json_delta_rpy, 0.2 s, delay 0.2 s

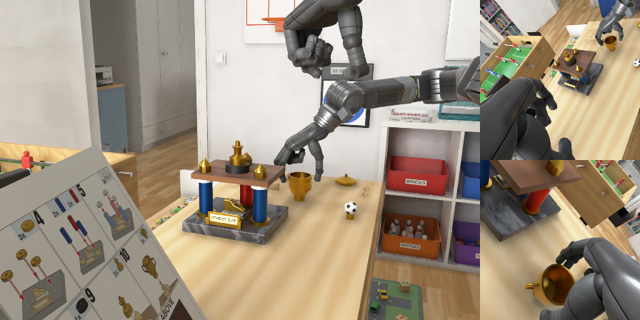R 397 -440 809, -1 1 -100, 100 -7 -1, 69, tips 15 5 124, 24 89 125, 6 89 125, -10 40 66, -21 39 59. L 449 24 1079, -12 -6 -99, -50 87 0, 28, tips 16 -17 107, 16 -76 108, 6 -44 74, -10 -40 66, -21 -39 60. Base. Camera 596 604 1125, -4 -97 -25, -100 5 0

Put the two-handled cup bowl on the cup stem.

{"right": {"grip": 0.67, "thumb": {"thumb_x": -0.1, "thumb_y": 4.2, "thumb_z": 0.0}, "index": {"index_x": 0.0, "index_y": -4.2, "index_z": 0.0}, "middle": {"middle_x": -0.1, "middle_y": -2.5, "middle_z": 0.0}}}
